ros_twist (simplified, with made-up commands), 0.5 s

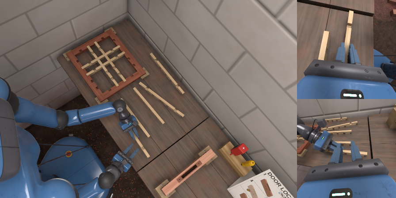R 426 -179 146, 90 23 -37, 25 -97 0, 28. L 487 -113 31, -3 -71 -71, -100 4 0, 15. Base. Camera 271 -321 1482, 27 22 -94, 79 -60 9

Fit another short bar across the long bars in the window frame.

right_twist: {linear: {x: 0.000, y: 0.000, z: 0.000}, angular: {x: 0.00, y: 0.00, z: 0.00}}
right_gripper: {position: 0.028}
left_twist: {linear: {x: 0.000, y: 0.000, z: 0.100}, angular: {x: 0.00, y: 0.00, z: 0.00}}
left_gripper: {position: 0.000}
cmd_vel: {linear: {x: 0.000, y: 0.000}, angular: {z: 0.000}}
